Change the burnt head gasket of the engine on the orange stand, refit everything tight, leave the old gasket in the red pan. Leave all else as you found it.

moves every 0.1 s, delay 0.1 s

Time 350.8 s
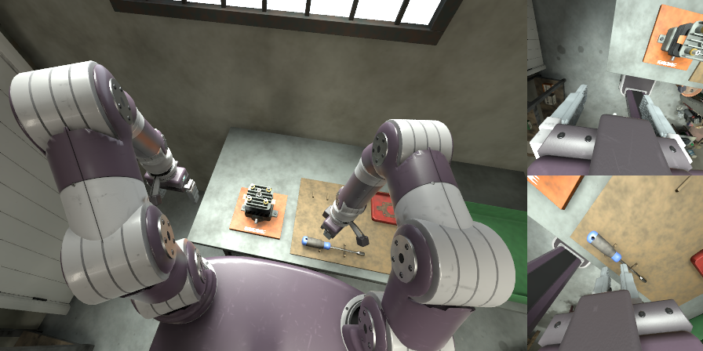C558 R562703319500600500563500577020e562578308 L440664336500600500598500479094e451548300

R518529491500467500500
R507523499501478499500
R502512500501488499500
R500503500
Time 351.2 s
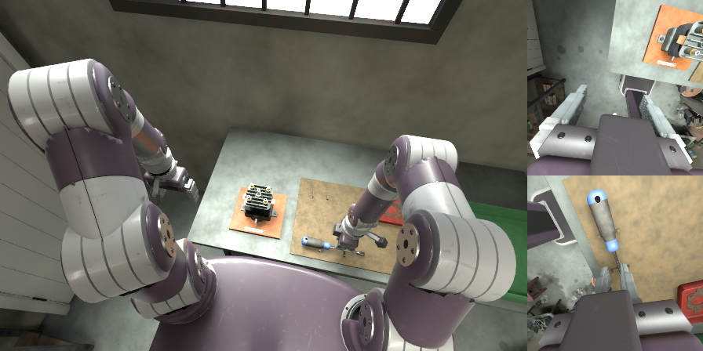C558 R568715315500600500526500597020e566588307 L439663336500600500598500479094e451548299

hold
hold
hold
hold
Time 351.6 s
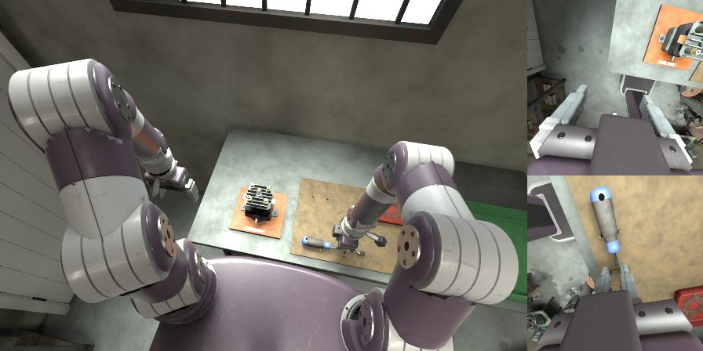C558 R568715315500600500524500597020e567588306 L440664336500600500598500479094e451548300

R501507500500499500516
R501516500500498500500
R501524500
R501526500
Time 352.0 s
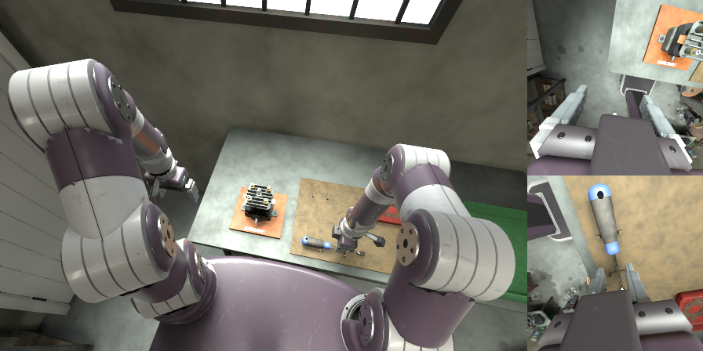C558 R568720316500600500522500597036e567594307 L440663336500600500598500479094e452548300

R500522500
R500514499
R500507499
hold
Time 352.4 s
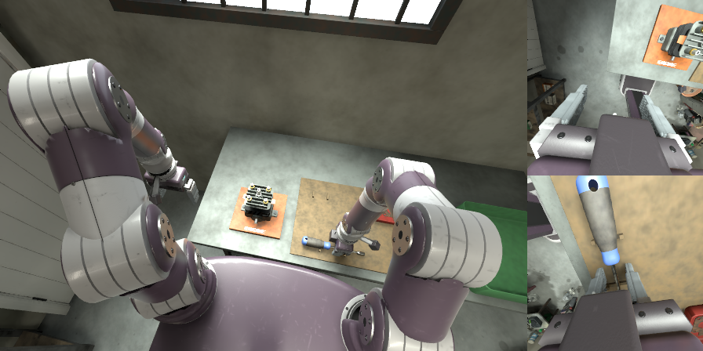C558 R568729315500600500522500597036e567601307 L440663336500600500598500479094e451548300

hold
hold
hold
hold
hold
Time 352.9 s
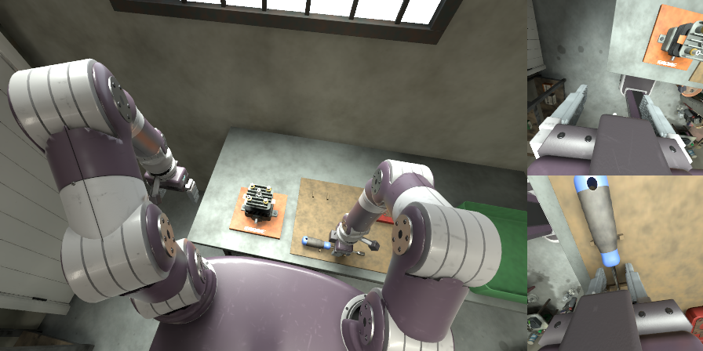C558 R568729316500600500522500597036e567602307 L440663336500600500598500479094e451548300

hold
R500500500500500500464 L500499499500500500466
hold
hold
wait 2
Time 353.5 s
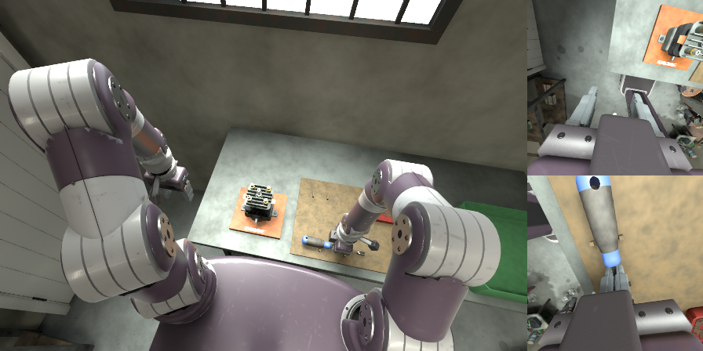C558 R568729316500600500522500597006e567602307 L440663336500600500598500479060e451548300

hold
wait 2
R500494499 L506499498
R500486499 L516498498
R500475499 L529496498
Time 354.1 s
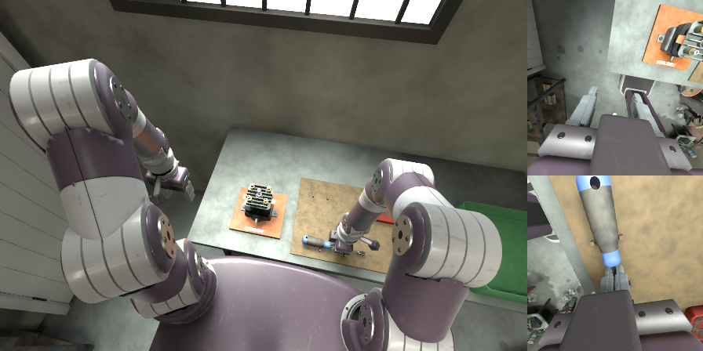C558 R568726316500600500522500597006e567599307 L443663336500600500598500479060e453547299

R499464499500500501500 L543494497
R499464501501499504500 L544494497
R496477502501499507500 L534496497
R493488502501500510500e520489529 L525497499e506499497
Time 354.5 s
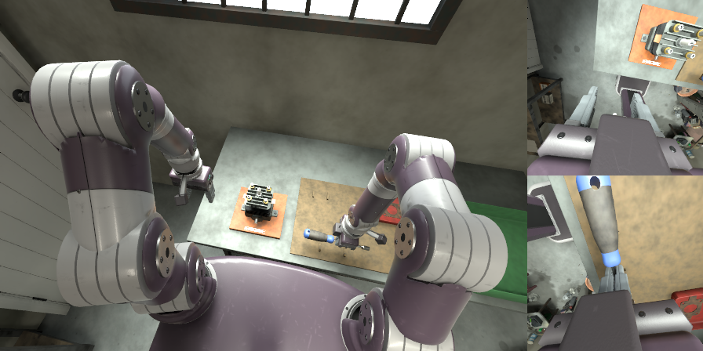C558 R567713317495600501522500598006e570585314 L459661335499600500598501479060e461546298

R491491502502500511500 L521497499
R491490502503500511500 L521497498
R490489503504500514500 L527497496
R486488506505500520500 L540495496
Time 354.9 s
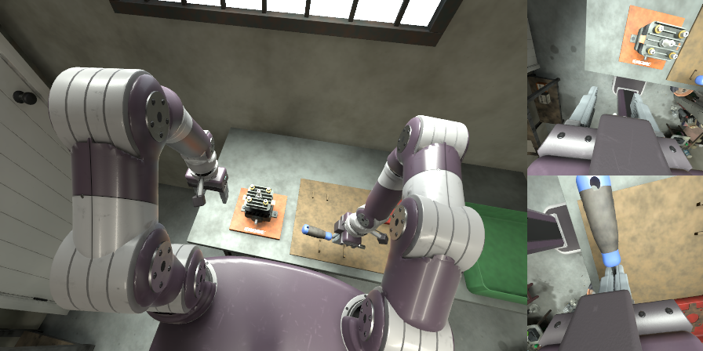C558 R564710319478597505522500598006e578584318 L469662334500600500598500479060e465547296

R483488508505500525500e518502498 L551494497e521496502
R482488508505500527500 L555494498
R482487508506500528500 L555494498500500499500
R482485508506500527500 L554494497
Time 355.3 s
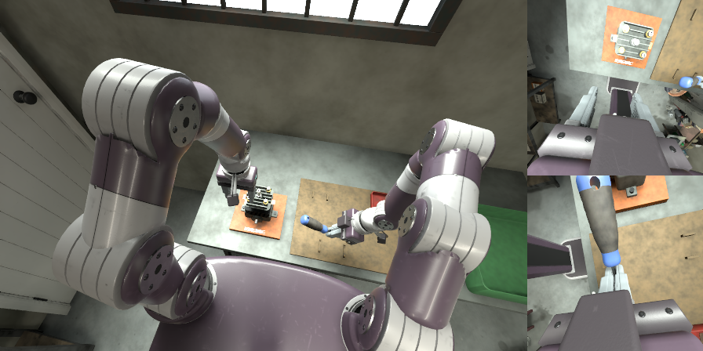C558 R556705323444582512522500598006e589588316 L491659334499600500598501479060e474546296

R482485508506500527500 L554493497
R483485509506500527500 L553494496
R484484509506500527500 L554494497500500499500
R484483509507500527500 L554494498
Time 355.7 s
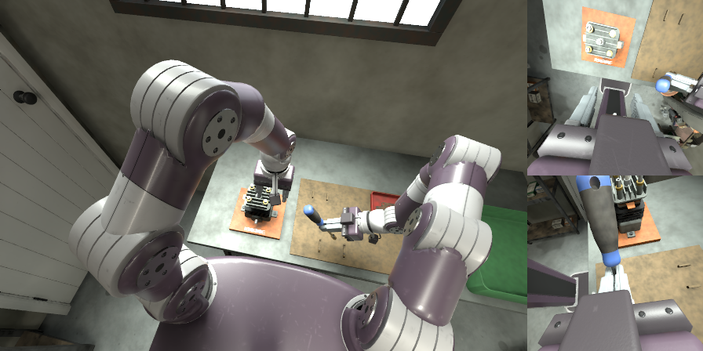C558 R549699327418554517521501598006e596598315 L515657333499600500598501479060e485548297

R484483509507500527500 L554494498
R485484508506500526500 L553494497
R487485507505500524500 L548494497
R490488505504501519500 L536495498
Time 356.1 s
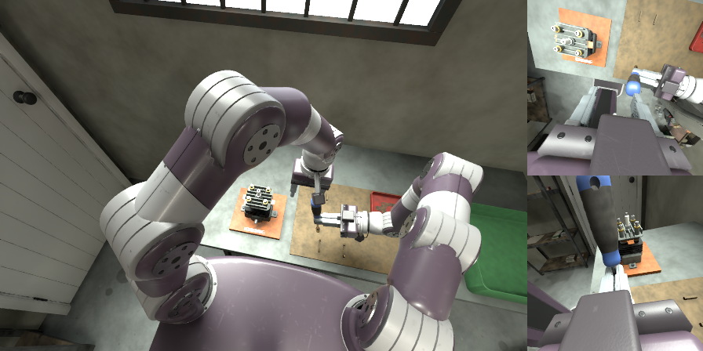C558 R542693331404519520520500598006e597612316 L537654331499600500598501479060e496552298

R493492503503501512500 L523497498
R496496501502500506500 L510499498
hold
hold
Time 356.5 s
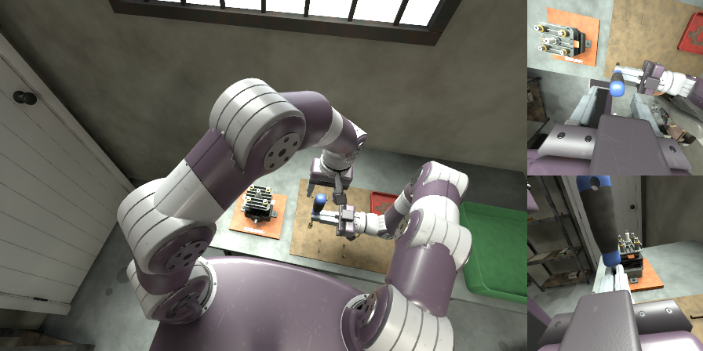C558 R541691332402507521521500598006e596617316 L543654331500600500598500479060e500554298

hold
hold
L498499500
R498499499 L497499500
L497499499
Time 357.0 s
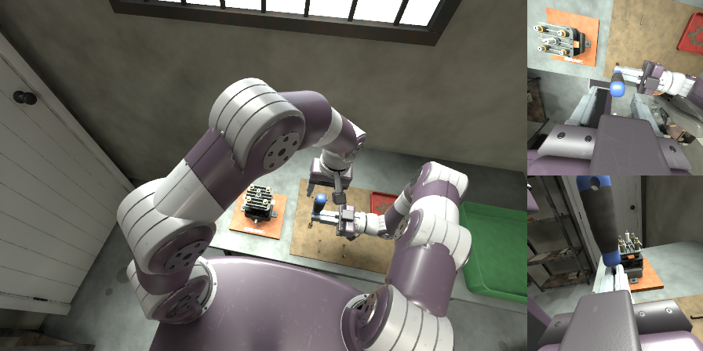C558 R541691332402507521521500598006e596617316 L543654331500600500598500479060e499554298

hold
hold
L500507498e501509500
L502515497
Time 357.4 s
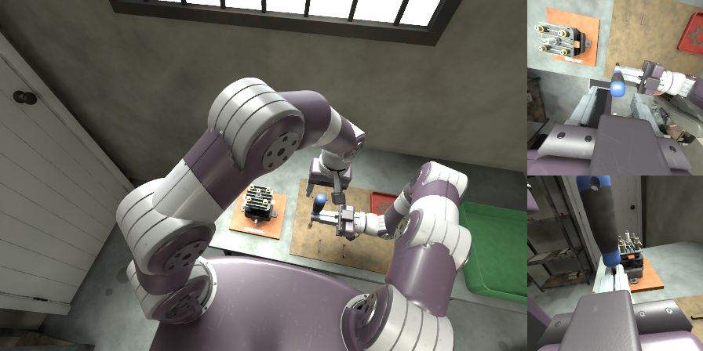C558 R541690332402508521521500598006e596616316 L543654331500600500598500479060e500554298

L501526498
L500533499
L499535499
L499530499
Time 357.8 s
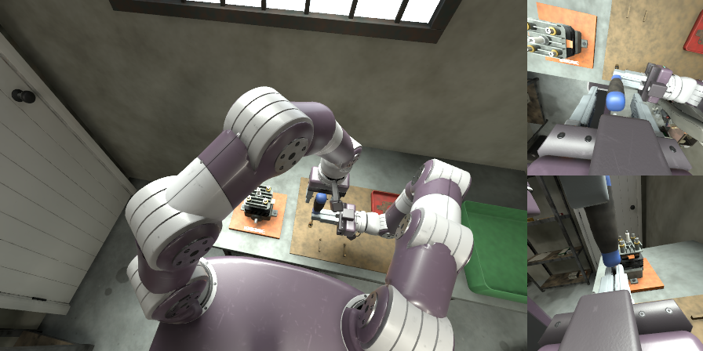C558 R541689332402507521521500598006e596615316 L544666331499600500598500479060e504560301

R498499499 L498523498
L498516498
L498508499
hold
